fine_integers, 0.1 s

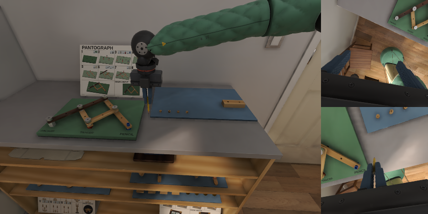R 662 -15 147, 0 0 -100, -22 -98 0, 6. L 548 543 485, 0 0 -100, 0 -100 0, 110. Base. Head -6 34. Camera 148 -6 466, 82 -9 -57, -11 -99 0
66197,-1491,14710,31177,-3469,-2,597,54813,54274,48504,31413,2,-32,11000,0,0,0,-1125,5945

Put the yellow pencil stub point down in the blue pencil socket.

65023,3720,14497,31238,-3472,-13,16,54829,54303,48477,31403,5,-28,11000,-2,-2,1,-1120,5945
